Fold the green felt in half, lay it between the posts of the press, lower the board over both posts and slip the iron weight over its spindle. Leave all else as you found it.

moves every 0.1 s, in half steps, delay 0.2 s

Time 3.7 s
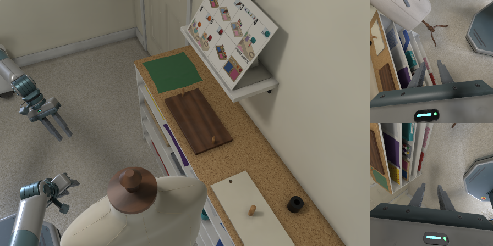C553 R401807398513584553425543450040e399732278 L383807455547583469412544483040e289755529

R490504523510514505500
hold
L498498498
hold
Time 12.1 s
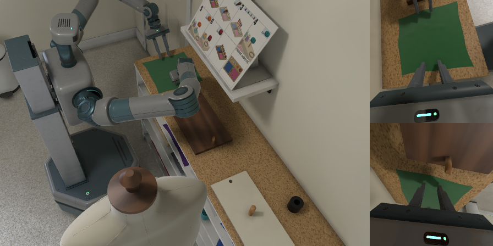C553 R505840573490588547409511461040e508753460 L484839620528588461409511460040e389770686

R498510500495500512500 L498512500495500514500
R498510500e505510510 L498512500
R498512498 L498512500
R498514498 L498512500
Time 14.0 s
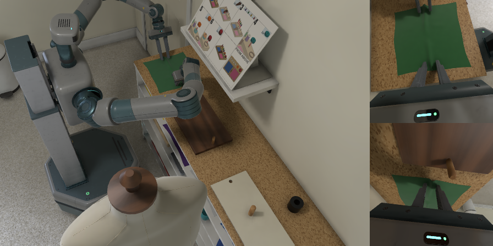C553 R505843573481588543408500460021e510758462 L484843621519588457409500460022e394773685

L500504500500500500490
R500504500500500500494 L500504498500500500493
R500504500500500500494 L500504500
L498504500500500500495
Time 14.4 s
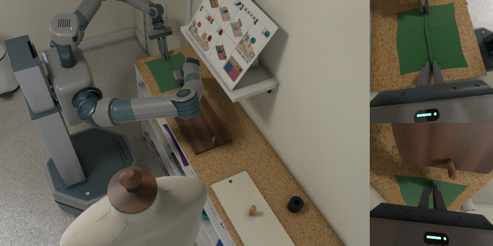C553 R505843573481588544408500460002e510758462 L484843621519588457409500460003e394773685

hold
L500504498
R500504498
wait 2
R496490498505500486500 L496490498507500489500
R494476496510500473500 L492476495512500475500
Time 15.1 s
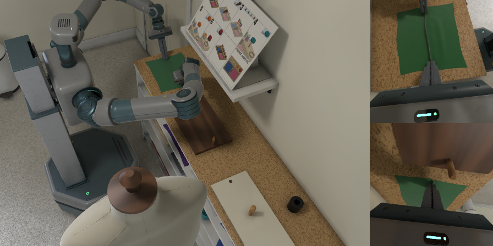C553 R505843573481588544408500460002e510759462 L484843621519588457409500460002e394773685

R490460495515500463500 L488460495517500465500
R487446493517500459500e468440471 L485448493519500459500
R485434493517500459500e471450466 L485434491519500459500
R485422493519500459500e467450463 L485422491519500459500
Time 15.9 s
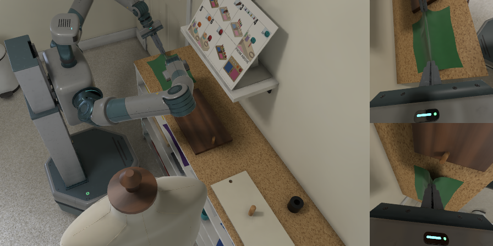C553 R502829571510583555414535463002e502744454 L481829619547583470414535462002e379766687

R483364491517500461500 L481364488519500461500e444462494
R483370491517500463500 L483370491517500463500e450468494
R487406493512500473500 L487404493512500473500
R492444495 L492444495
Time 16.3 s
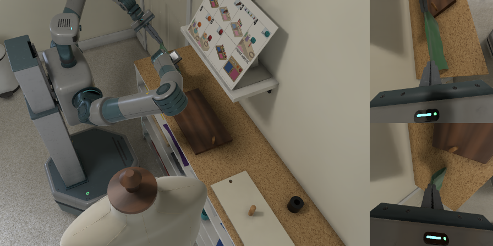C553 R499808570527573563424556467002e493735447 L478808618564573478424556466002e369759687

hold
R500494500502500498500
hold
hold
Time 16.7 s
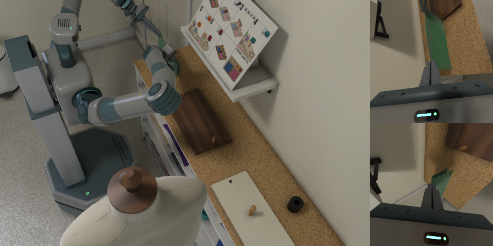C553 R498797569535566566432566470002e489730444 L477797617573566481432566469002e365757686

hold
R498498498
hold
hold
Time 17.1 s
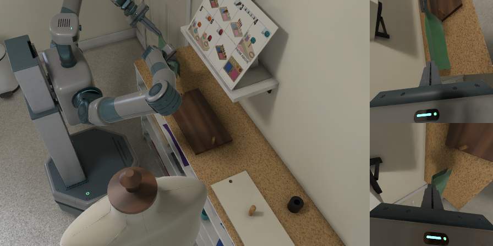C553 R498797570535566567432567470002e489731444 L477796617573566481432566469002e365757686

hold
hold
hold
hold
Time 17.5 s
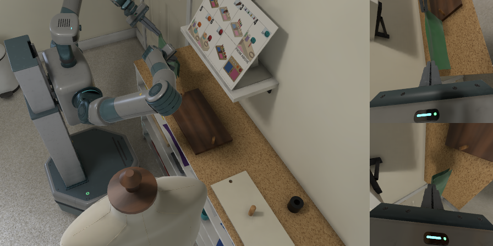C553 R498796570535566567432567470002e489731444 L477796617573566481432566469002e365757686

hold
hold
hold
hold
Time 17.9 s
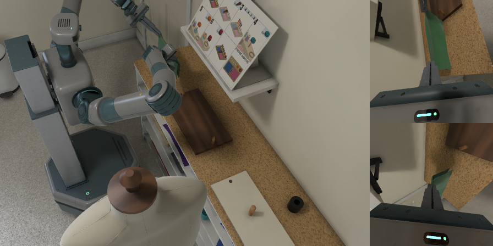C553 R498796570535566567432567470002e489731444 L477796617573566481432566469002e365757686

hold
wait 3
R521498460502500494500 L519500457502500494500
R544500419505498490500e490556397 L541500417505500490500
R563500383507498489500e481588354 L560500380507500487500
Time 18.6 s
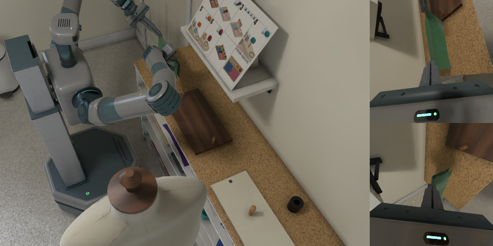C553 R498796569535566567432567470002e489731444 L477796617573566481432566469002e365757686

R571502367507498489500e480620342 L569498365507500487500e647444441
R569502365505498488500 L569498365507500487500e654448430
R568502369505498486500 L567500367505500486500e657456418
R568502369505498486500e452654364 L567500367505500484500e658466410
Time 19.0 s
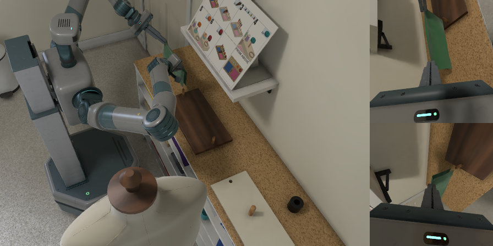C553 R507797552539561569436572472002e486742425 L486797600577562484436571472002e381750681

R568502369505500486500 L567500367505500484500e652472400
R571502367505500486500 L567500365505500484500e647480391
R571500367505500486500 L567500367505498484500e640484383
R570500369505500486500 L567500367505498484500e632490376
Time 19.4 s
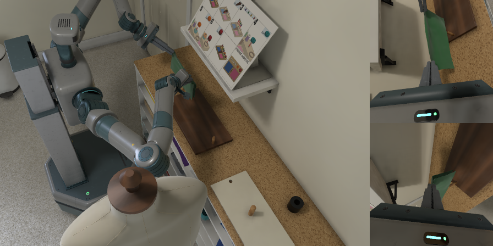C553 R518797531542556571442577474002e479766402 L497797579581557486441577474002e406743667

R570502371505498486500 L568500369505498484500e622496371
R578506378505498486500 L576504376507500485500e612506372
R589508389507498485500 L585508386507500485500e600516379
R607514412507500483500 L603514412507500483500e588532397
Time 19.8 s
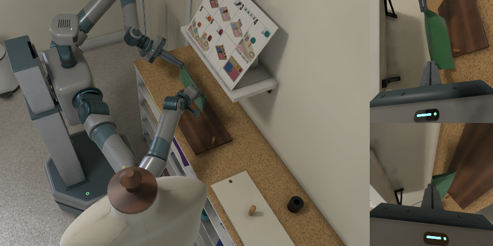C553 R530798510545551573448582476002e467787388 L508798557585551488448582476002e427740647

R621522439507500483500 L619520439508500481500e577548418
R631530470507502483500 L630530474508500481500e565562445
R631538494507502485500 L631536498507500483500e555570466
R615546513505502488500 L613548517e543570485
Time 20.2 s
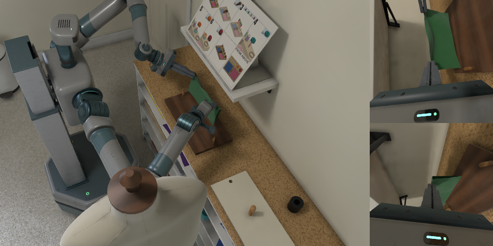C553 R547800496548544576455587479002e461798385 L524800543589544491455587479002e441743629

R587556519e544462530 L586556525e534568497
R535558509498502498500 L533558513500502498500e522552502
R485554491498502504500 L482556495498502504500
R444548474495502510500 L442546475495500510500
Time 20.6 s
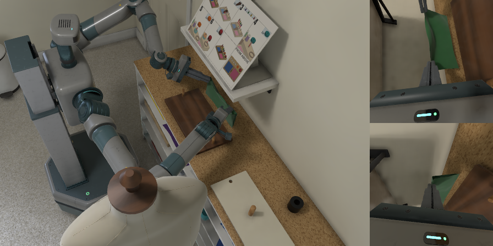C553 R564808497551539577460590481002e467792388 L542808544592539492460590481002e449753624

R419538462493502511500 L419540464495500514500
R407542459491500515500 L409544459493500515500e509506483
R403550456491500517500 L405552456493500517500
R403558456491500517500 L405558456493500517500
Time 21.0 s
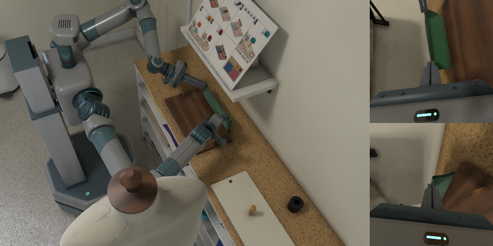C553 R556816493550543575456587479002e463797385 L534816540590543490456587479002e451758624

R403564456491500517500 L405562456493500517500
R403564456491498517500e428556476 L403564454493500517500e522528472
R405562456493498517500e427556480 L405564456493500517500e523528468
R419550462e433550485 L417552461493498513500e521524466
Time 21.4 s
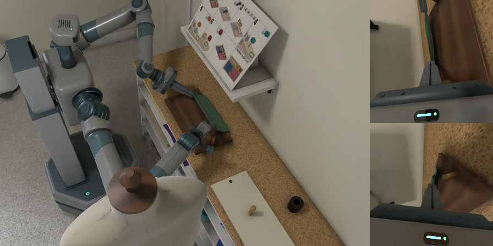C553 R542825486546551573448582476002e451806380 L519825533585551488448582476002e453760621

R434538471495498508516e443540487 L434538469495500508516
R457520483 L457520481498500504500
hold
R488502497
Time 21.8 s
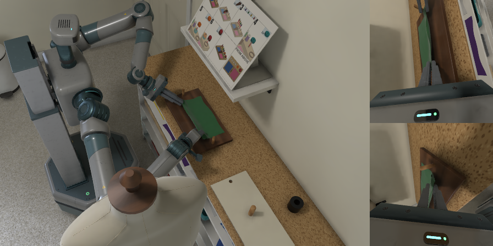C553 R529833480542556572443578473018e440814378 L507834528582556487443577473017e456764616

R494500500
hold
hold
hold
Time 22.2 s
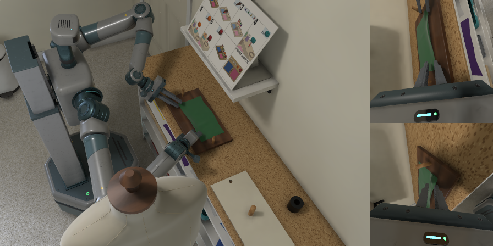C553 R527834480541557572443577472018e437816377 L505834527581556486442577473018e456765615

hold
R498496502 L496498502
hold
hold
L498498502
hold
R498498502
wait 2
R469494490500502500500 L471494490
R443488480500502502500 L445488480500500502500
R424464470500502506500e444530494 L428464472498500504500
R424436468497502510540e462518495 L424440472495500508500
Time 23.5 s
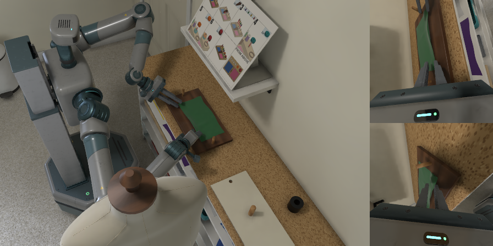C553 R527834480541557572442577472018e437816377 L504834527581556486442577473018e456765615

R443410461491500513540e502494500 L431416483491500513500
R468400449483498513530e534468503 L438408497488502519500
R514418419465496505500e556450502 L447426514480506523500
R557448390452492496500e566442505 L456456527472508524500
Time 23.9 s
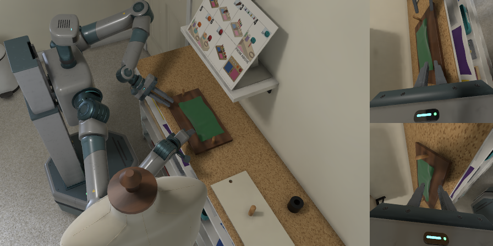C553 R516827475540559570439574472058e430819376 L493827523579559485439574471018e455759612

R589478369443490487500e565442509 L461486539464512525500
R605494358439488485500e563446511 L464504549462512525500
R612502352437490483500e557450513 L464514555460514525500
R614504348435490481500e555454514 L461518559460514525500
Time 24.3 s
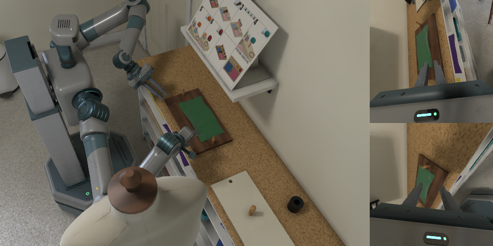C553 R521817459537573557440566455060e439811377 L486818526570566474429562465018e450757626

R614504348435490481500e549456514 L461520561460514525500
R616504347435490481500e549460516 L461520561460512523500
R616504347435490481500e549464518 L461518561460512523500
R616502347435490481500 L463518559462512523500
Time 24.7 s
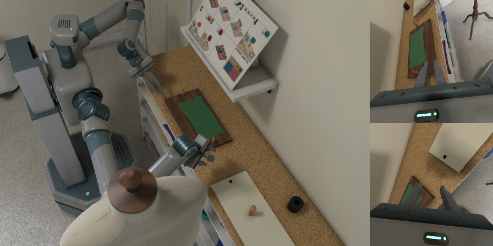C553 R539818436542585533449552432060e447804379 L481821535558568455419542459018e440771650

R616500347435490481500 L472512544473510518500
R618498347435490481500
R618496347435490481500
R612496354437492481500
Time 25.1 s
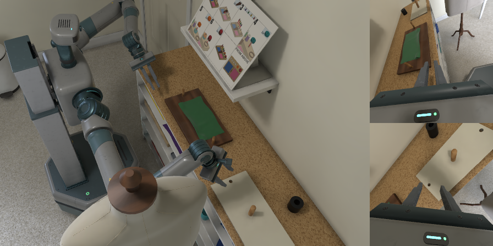C553 R557819412548587507458530415060e454799381 L475824544546564439412523458018e426784668

R581494394453494484500
R545494439471496490500
hold
hold
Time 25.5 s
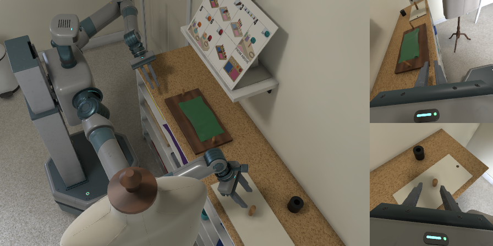C553 R574819390555582483464505407060e459795383 L475824545544563436411521459018e424785670

hold
R500496500 L498498502
R500500500
R508522499
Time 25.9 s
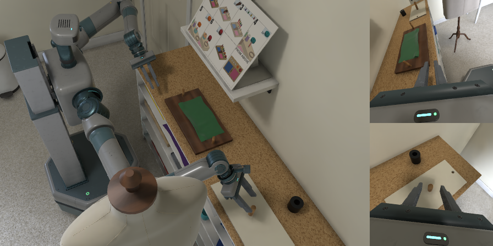C553 R576819386557579479465500406060e459795384 L475824545544563436411521459018e423785670

R516550497498498498500
R523568494
R525572492
R521560494498498500500
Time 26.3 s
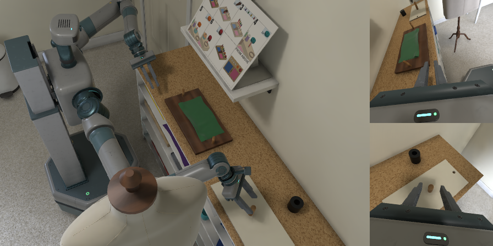C553 R578823386558579479465500406060e460795384 L475824545544563436411521459018e423785670

R518550495
R516544495500498500500
R516538495
R510528497
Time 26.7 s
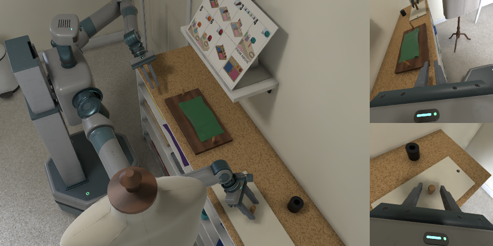C553 R582834385558579478466499406060e460796384 L475824545544563436411521459018e423785670

hold
R500504500
hold
hold
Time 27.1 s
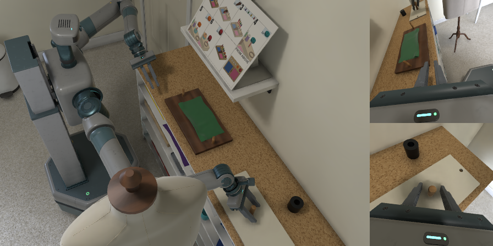C553 R584838384558579479466500406060e461796384 L475824545544563436411521459018e423785670

R498498500500500500460
R498496500500500500460
R498496502500500500460
R498496502500500498479
hold
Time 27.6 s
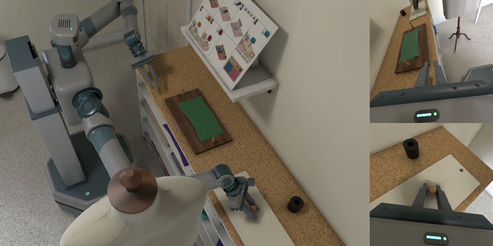C553 R584839384558579479466500406021e461796384 L475824545544563436411521459018e423785670

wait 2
R493466508
R491436515
R481408539
R469396564
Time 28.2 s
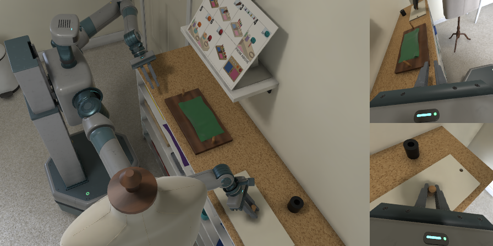C553 R584837384558578479466500406022e461796384 L475824545544563436411520459018e423785670

R459402589
R452414605
R447436616
R444452624
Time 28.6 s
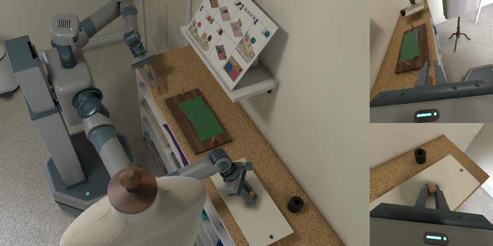C553 R580823394558578479466500406022e462794385 L475824545544563436411521459018e423785671

R442470630
R439482634
R439490634
R439494634500500502500
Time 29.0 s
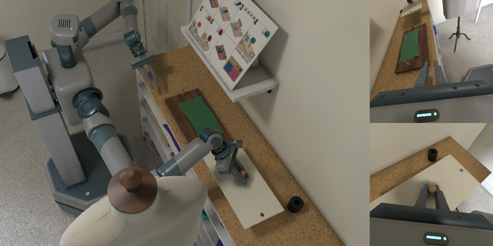C553 R571816413559578479466500406022e464793386 L475824545544563436411520459018e423785670

R439496634e542474529 Le500502498
R439496634e547468536
R439494636e551460540
R437494634
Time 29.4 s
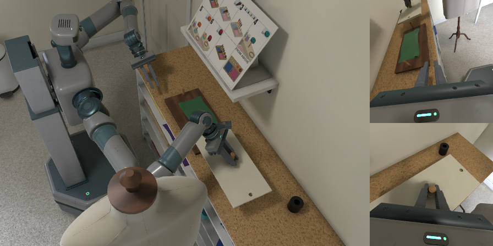C553 R563816434558578478465499406022e469791389 L475824545544563436411521459018e423785670

R437496634
R437496634
R437496634
R437496634
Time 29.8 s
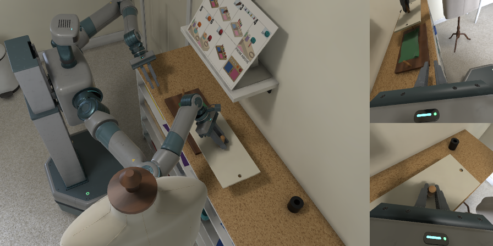C553 R554816455558578478465499406022e477785395 L475824545544563436411521459018e423785670

R437496634
R437496634e574448602
R439496636e569436612
R439498636e559414619
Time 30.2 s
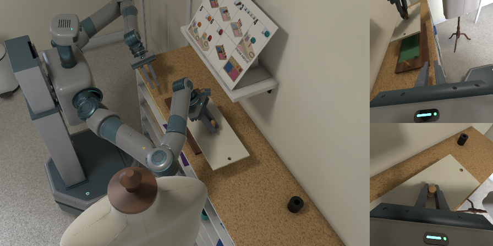C553 R545816476558578478465499406022e488778407 L475824545544563436411521459018e424785670

R437498634e546396628
R440498628e530384629
R452508599e518406606
R467518564e510440573
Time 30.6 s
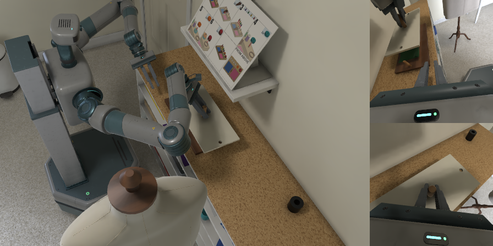C553 R536816498558578478465499406022e499766425 L475824545544563436411521459018e424785670

R482518531e505472539
hold
R496502504
hold
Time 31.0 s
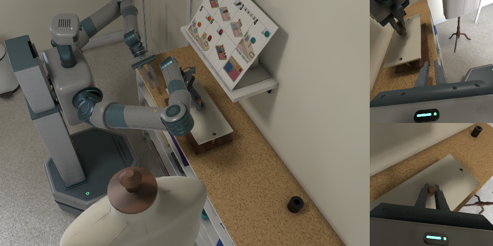C553 R532819508558578478466499406022e501754439 L475824546544563436411521459018e424785670

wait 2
R498498500
R500500498
R500504496498502500500
R500506496
R498506498
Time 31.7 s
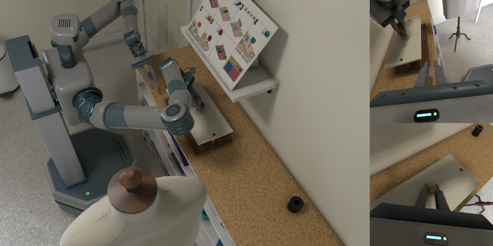C553 R532819508558579478466499406022e501754439 L475824545544563436411521459018e424785670

R498506500
R498508502
R498508502
R496510500
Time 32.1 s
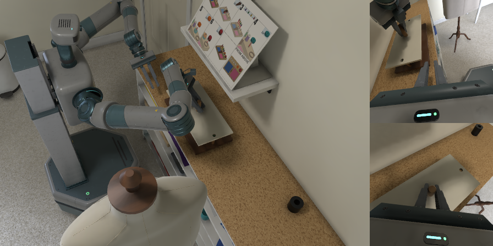C553 R532821508558578477465499406022e502755440 L475824545544563436411521459018e424785670

R496510500
hold
hold
hold
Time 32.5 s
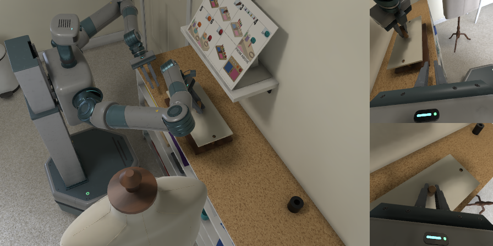C553 R532823508558579477465499406022e502756440 L475824545544563436411521459018e424785670

hold
R498514500502500500500
R496532500
R496544500
R496546500502500500500
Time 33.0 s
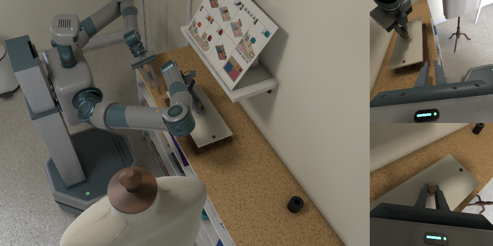C553 R532824508558579477465499406022e503756440 L475824545544563436411521459018e424785670

R496536502
R496528500502500500528
hold
hold
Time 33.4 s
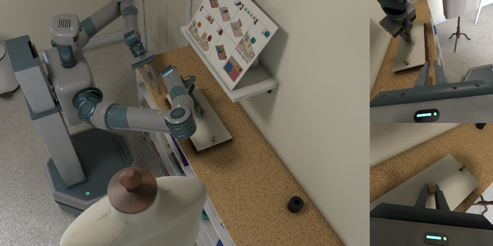C553 R532832508558579478465500406022e504761440 L475824546544563436411521459018e424785670

hold
R498500500
hold
hold
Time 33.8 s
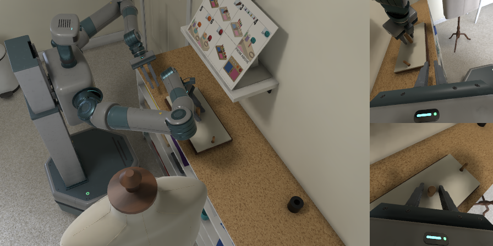C553 R532834508558579479465500406050e505762440 L475824545544563436411521459018e424785670

R481460507e493472510
R467424509500500500540e485450511
R468396497e473440492
R486398475498500498500
R531428434498500496500
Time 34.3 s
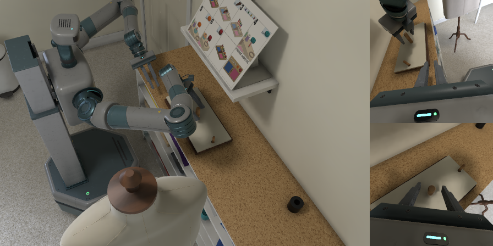C553 R529828508558579479465500406085e504759441 L475824545544563436411521459018e424785670

R572462401498500494500
R600490377496500494500
R611502366496500494500e451572378
R613504364497500492500e447570387
